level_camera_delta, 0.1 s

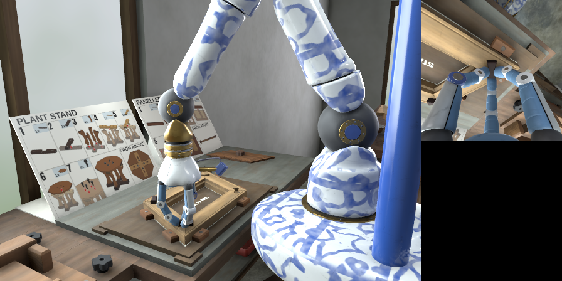R -67 346 703, 1 100 1, -49 1 -87, 8, tips 0 -12 146, 11 6 146, -10 6 146. Base. Camera 1209, 0 23 97, 100 1 0

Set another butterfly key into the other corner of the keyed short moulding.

R500500500500500500492t500508496i490493494m509495495 B500500500
